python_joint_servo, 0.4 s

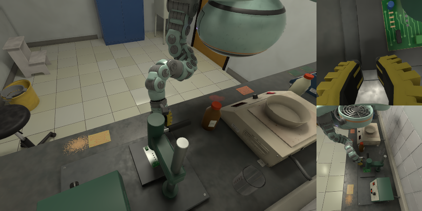R joints -71 5 -29 29 -39 -38 -76, 213 379 119, -29 31 -90, 73 68 0, 20. Torso joints 670. Camera 135 770 640, 18 -68 -71, -96 -28 3
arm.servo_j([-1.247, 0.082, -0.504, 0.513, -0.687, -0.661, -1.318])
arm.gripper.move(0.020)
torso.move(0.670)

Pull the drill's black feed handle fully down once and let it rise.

arm.servo_j([-1.408, 0.097, -0.529, 0.528, -0.902, -0.666, -1.251])
arm.gripper.move(0.018)
